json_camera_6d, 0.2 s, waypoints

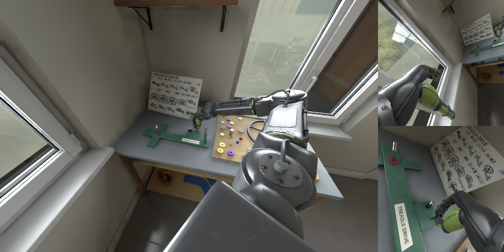R 49 5 809, 0 73 68, -45 -61 65, 9, tips 15 32 124, 24 54 125, 7 59 124, -10 43 56, -22 42 51. L -319 194 -41, -10 56 82, 35 79 -49, 96, tips 15 12 123, 21 -106 124, 4 -106 125, -13 -107 122, -28 -104 102. Base. Head -48 42. Camera 616, 0 -74 -67
{"right": {"position": [0.049, 0.005, 0.809], "rotation": [-0.894, 0.306, -0.327, -0.448, -0.609, 0.655], "gripper": 0.009, "thumb": [0.015, 0.032, 0.124], "index": [0.024, 0.054, 0.125], "middle": [0.007, 0.059, 0.124], "ring": [-0.010, 0.043, 0.056], "little": [-0.022, 0.042, 0.051]}, "left": {"position": [-0.319, 0.194, -0.041], "rotation": [0.929, -0.241, 0.280, 0.354, 0.794, -0.493], "gripper": 0.096, "thumb": [0.015, 0.012, 0.123], "index": [0.021, -0.106, 0.124], "middle": [0.004, -0.106, 0.125], "ring": [-0.013, -0.107, 0.122], "little": [-0.028, -0.104, 0.102]}, "base": [0.000, 0.000, 0.000], "head": [-0.836, 0.734]}

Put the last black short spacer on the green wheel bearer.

{"right": {"position": [0.048, 0.009, 0.815], "rotation": [-0.894, 0.306, -0.327, -0.448, -0.611, 0.653], "gripper": 0.000, "thumb": [0.017, 0.042, 0.121], "index": [0.022, 0.048, 0.123], "middle": [0.007, 0.055, 0.123], "ring": [-0.010, 0.043, 0.055], "little": [-0.021, 0.041, 0.051]}, "left": {"position": [-0.319, 0.194, -0.041], "rotation": [0.929, -0.241, 0.279, 0.354, 0.794, -0.494], "gripper": 0.096, "thumb": [0.015, 0.012, 0.123], "index": [0.021, -0.106, 0.124], "middle": [0.004, -0.106, 0.125], "ring": [-0.013, -0.107, 0.122], "little": [-0.028, -0.104, 0.102]}, "base": [0.000, 0.000, 0.000], "head": [-0.836, 0.734]}
